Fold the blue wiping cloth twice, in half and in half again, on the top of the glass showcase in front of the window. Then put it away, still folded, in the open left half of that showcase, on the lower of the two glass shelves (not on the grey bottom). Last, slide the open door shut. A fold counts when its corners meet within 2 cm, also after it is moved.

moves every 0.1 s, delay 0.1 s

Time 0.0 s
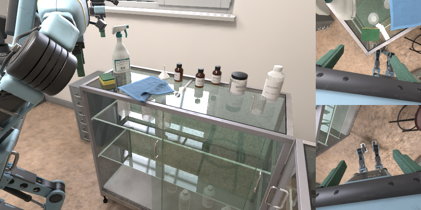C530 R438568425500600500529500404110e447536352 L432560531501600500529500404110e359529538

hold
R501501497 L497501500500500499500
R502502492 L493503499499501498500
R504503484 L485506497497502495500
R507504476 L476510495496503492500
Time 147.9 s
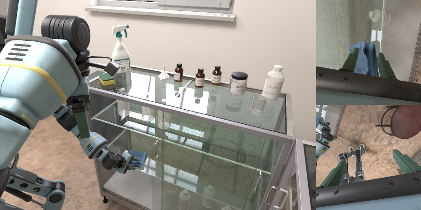C530 R456580365500600500529500404110e435562300 L468740488551565556456576452044e382664490

L474488479499494500500
L474488478500493500500e488505495
L473488476500493501500
L473489474500493501500
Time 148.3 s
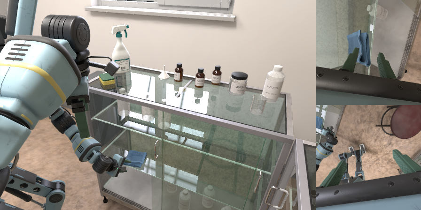C530 R456580365500600500529500404110e435562300 L456734478546565560461576447044e375666488

L475489474500494500500
L481491478500496500500
L487495486500497500500
L494498493
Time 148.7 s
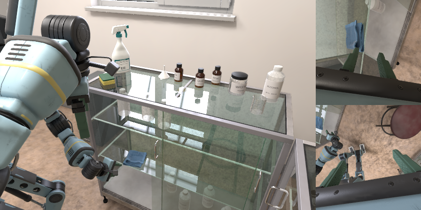C530 R456580365500600500529500404110e435562300 L447730468541566563465575444044e371668483

hold
hold
hold
L503500507501499500500
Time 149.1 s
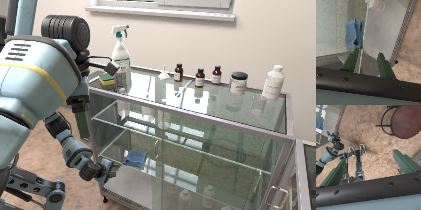C530 R456580365500600500529500404110e435562300 L446730467540566564465575444044e371668483

L507500515502498499500
L511500527502497499500
L513500535503496499500
L515499540504496498500
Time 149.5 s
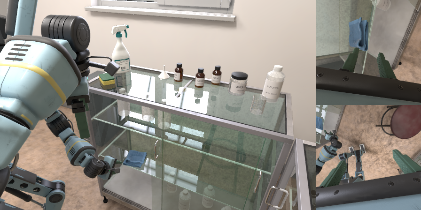C530 R456580365500600500529500404110e435562300 L450730477538563568469578445044e373667486

L516499541504496498500
L516500541503495498500e512494515
L516500539503495498500e513493513
L514502535503497498500e511494509
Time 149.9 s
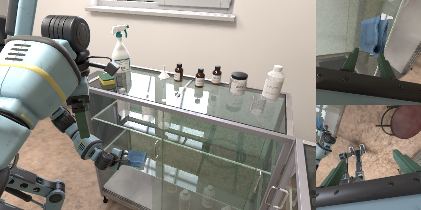C530 R456580365500600500529500404110e435562300 L457730495535558574475581448044e378665492

L510504529502498499500
L507506521501498499500
L503509514
L500509507
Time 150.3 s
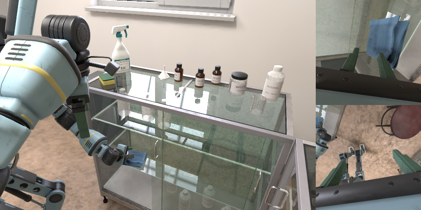C530 R456580365500600500529500404110e435562300 L460732505534556576478583449044e381663494

L497508504
L496507502
L495507501
L495507501
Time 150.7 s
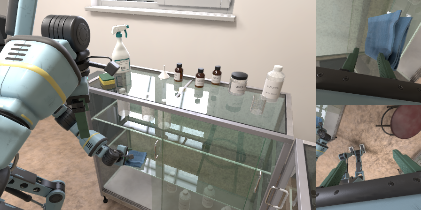C530 R456580365500600500529500404110e435562300 L458736507534556576478583449044e381664493

L495508501
L496508501
L497507500
L499506500
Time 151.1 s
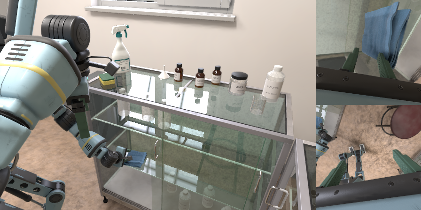C530 R456580365500600500529500404110e435562300 L457739507534556576478583449044e380664492

L499504500
L500502500
hold
hold
